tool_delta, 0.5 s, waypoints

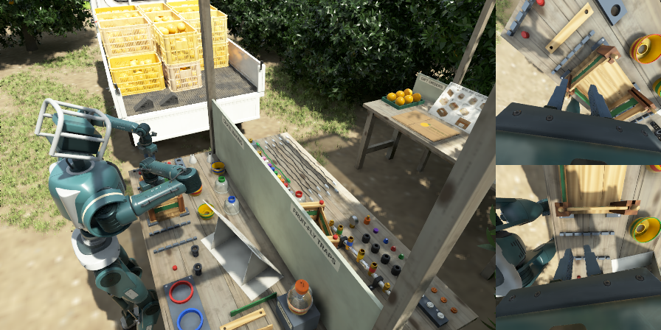R -454 1083 1140, 0 100 0, 81 0 59, 22. L -557 1082 1450, 0 100 1, 85 0 -53, 40. Base. Camera 1297, 0 61 79, 100 0 0

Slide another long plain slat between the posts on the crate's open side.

R431501515500502521504 L500501500 B500500500
